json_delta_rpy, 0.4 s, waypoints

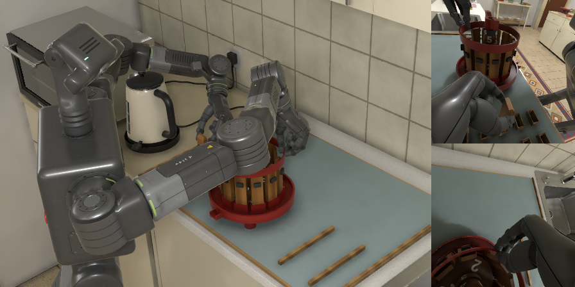R 486 170 181, -30 8 -95, 92 -22 -31, 0, tips 14 39 124, 23 50 125, 5 52 124, -10 41 57, -21 40 53. L 309 375 122, -61 -33 -72, -48 88 1, 14, tips 15 -26 124, 15 -64 125, 7 -45 63, -10 -43 56, -22 -42 51. Base. Camera 70 -1318 1186, 13 83 -53, 98 -20 -7

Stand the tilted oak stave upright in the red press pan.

{"right": {"position": {"x": -0.9, "y": -0.6, "z": 25.1}, "rotation": {"roll": -0.4, "pitch": 0.9, "yaw": 0.1}, "thumb": {"thumb_x": 7.6, "thumb_y": 39.8, "thumb_z": -23.9}, "index": {"index_x": -4.9, "index_y": -19.9, "index_z": -10.3}, "middle": {"middle_x": -0.4, "middle_y": -18.8, "middle_z": -11.2}, "ring": {"ring_x": -0.1, "ring_y": 0.2, "ring_z": -0.3}, "little": {"little_x": 0.2, "little_y": 0.4, "little_z": -0.4}}, "left": {"position": {"x": -0.5, "y": 0.1, "z": -0.2}, "rotation": {"roll": -0.4, "pitch": -0.1, "yaw": 0.0}, "grip": 0.00, "thumb": {"thumb_x": 2.6, "thumb_y": -27.0, "thumb_z": -9.5}, "index": {"index_x": 4.6, "index_y": 27.0, "index_z": -10.8}, "middle": {"middle_x": 0.0, "middle_y": 0.9, "middle_z": 0.4}, "ring": {"ring_x": -0.1, "ring_y": -0.1, "ring_z": -0.4}, "little": {"little_x": 0.3, "little_y": -0.1, "little_z": 0.2}}, "base": {"forward": -0.3, "left": 0.3, "turn_left": 0.0}}
